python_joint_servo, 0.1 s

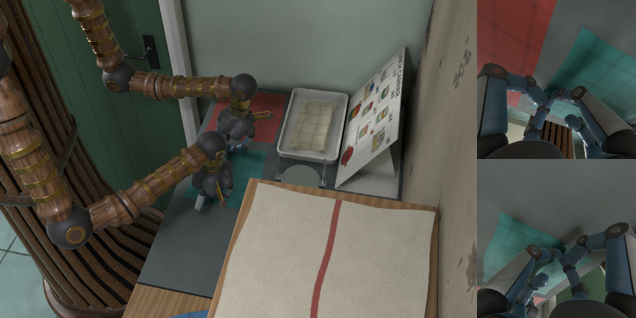R joints 62 23 -104 103 32 -94 -113, 468 -41 829, -10 15 -98, -93 34 15, 0, tips 0 1 172, 34 0 132, 0 17 180, -34 0 132. L joints -31 3 22 97 1 -112 166, 499 158 828, -20 0 -98, 90 -39 -18, 0, tips 0 -1 172, 34 0 132, 0 -18 180, -34 0 132. Torso joints 540. Base. Camera 760 -1027 2155, -13 65 -75, 99 13 -6
right.servo_j([1.090, 0.394, -1.816, 1.790, 0.561, -1.645, -1.980])
right.gripper.move(0.000)
right.move_thumb(0.000, 0.001, 0.172)
right.move_index(0.034, 0.000, 0.132)
right.move_middle(0.000, 0.017, 0.180)
right.move_ring(-0.034, 0.000, 0.132)
left.servo_j([-0.544, 0.057, 0.391, 1.698, 0.013, -1.948, 2.895])
left.gripper.move(0.000)
left.move_thumb(0.000, -0.001, 0.172)
left.move_index(0.034, 0.000, 0.132)
left.move_middle(0.000, -0.018, 0.180)
left.move_ring(-0.034, 0.000, 0.132)
torso.move(0.540)
base.move(0.000, 0.000, 0.000)

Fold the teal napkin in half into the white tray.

right.servo_j([1.111, 0.389, -1.833, 1.824, 0.540, -1.661, -1.962])
right.move_thumb(0.000, 0.002, 0.171)
right.move_middle(0.000, 0.011, 0.177)
left.servo_j([-0.547, 0.037, 0.389, 1.745, 0.025, -1.949, 2.892])
left.move_middle(0.001, -0.014, 0.179)
left.move_ring(-0.035, 0.000, 0.132)
